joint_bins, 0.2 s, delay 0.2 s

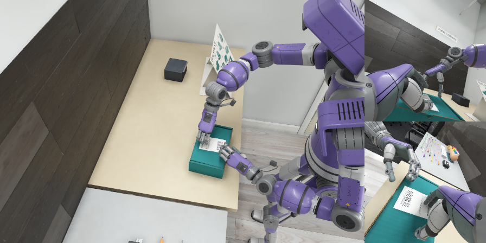R joints 77 25 -88 83 79 -55 -24, 452 -6 101, -3 -19 -98, 18 96 -19, 68, tips 15 7 125, 22 89 125, 3 91 126, -12 87 122. L joints -14 19 -16 106 -20 19 81, 348 56 123, 48 -82 -33, -81 -26 -52, 33, tips 15 -23 124, 21 -70 125, 4 -71 125, -12 -71 122. Torso joints 524. Base. Camera 369 823 1147, 16 -63 -76, -96 -26 1

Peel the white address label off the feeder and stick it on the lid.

123 128 125 130 122 133 132 174 128 128 128 128 128 128 129 120 127 128 128 128 117 137 147 131 129 145 137 166 128 128 128 128 128 128 128 128 128 128 128 128 128 128 128 128
